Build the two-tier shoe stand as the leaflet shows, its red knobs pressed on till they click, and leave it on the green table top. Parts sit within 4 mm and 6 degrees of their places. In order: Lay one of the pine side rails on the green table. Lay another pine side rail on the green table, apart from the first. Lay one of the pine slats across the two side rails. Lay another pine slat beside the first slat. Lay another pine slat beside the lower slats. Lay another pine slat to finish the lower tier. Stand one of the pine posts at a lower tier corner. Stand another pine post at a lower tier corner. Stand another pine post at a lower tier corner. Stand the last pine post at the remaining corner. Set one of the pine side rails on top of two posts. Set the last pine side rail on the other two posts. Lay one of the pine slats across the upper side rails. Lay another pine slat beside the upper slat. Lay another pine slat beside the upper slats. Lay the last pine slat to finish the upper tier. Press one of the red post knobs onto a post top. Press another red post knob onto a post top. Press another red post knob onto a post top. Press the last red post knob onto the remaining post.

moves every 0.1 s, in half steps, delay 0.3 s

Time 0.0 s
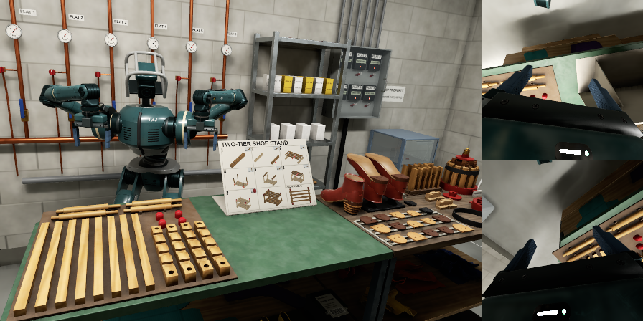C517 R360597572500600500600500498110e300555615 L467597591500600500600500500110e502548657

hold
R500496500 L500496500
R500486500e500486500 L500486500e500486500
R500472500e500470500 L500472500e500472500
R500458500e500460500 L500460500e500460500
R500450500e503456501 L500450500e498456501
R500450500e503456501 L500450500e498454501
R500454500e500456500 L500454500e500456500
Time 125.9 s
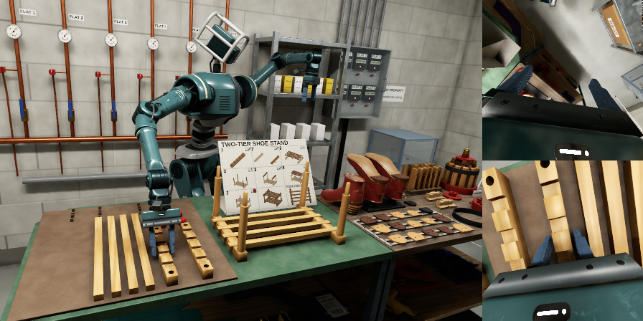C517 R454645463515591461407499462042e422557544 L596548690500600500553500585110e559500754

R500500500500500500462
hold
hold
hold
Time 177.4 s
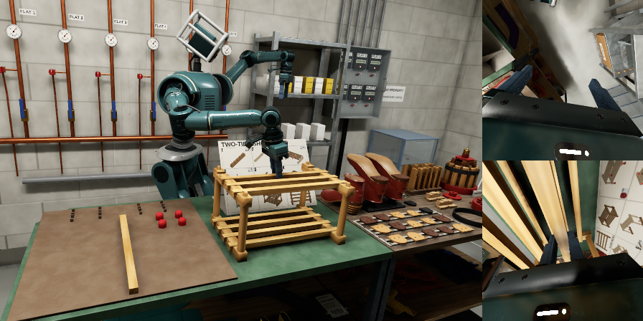C517 R541600522520598509463500593021e457556530 L565548709500600500532500595110e514500763

R499490498
R497462499
R483440493498494501500
R449444481496482506500
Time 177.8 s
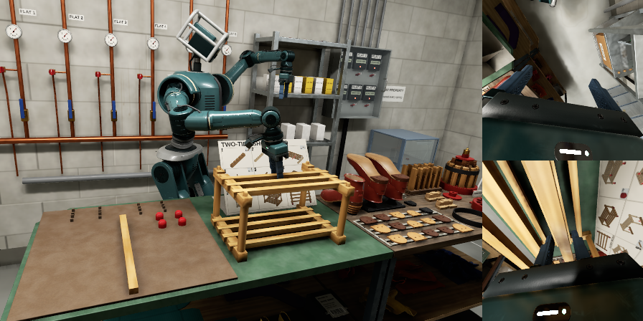C517 R541600522520598509463500593034e457556530 L565548709500600500532500595110e514500763

R420464468496470508500
R405482460497464509500
R401492457495462510500
R402496459492462509500
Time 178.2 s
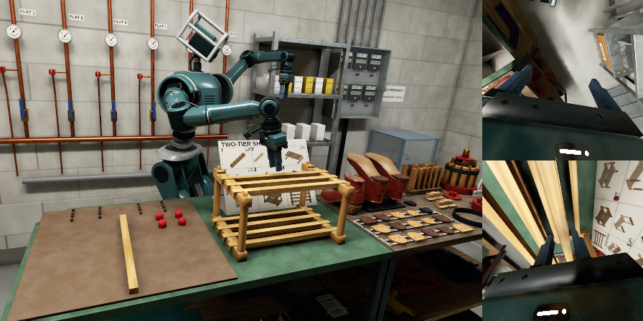C517 R537591521518598508458501591034e455552529 L565548709500600500532500595110e514500763

R400498459492462509500
R400498457492462509500
R401500455492462509500
R403508456492462507500
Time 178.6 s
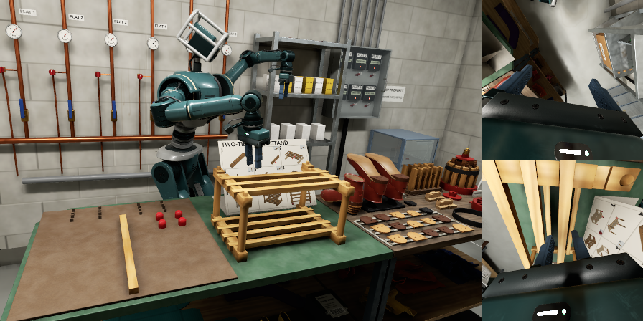C517 R517588512510599508435500576034e441549527 L565548709500600500532500595110e514500763

R401518457491462505500
R401528457489462506500
R403538456489462506500
R406548457491462505500
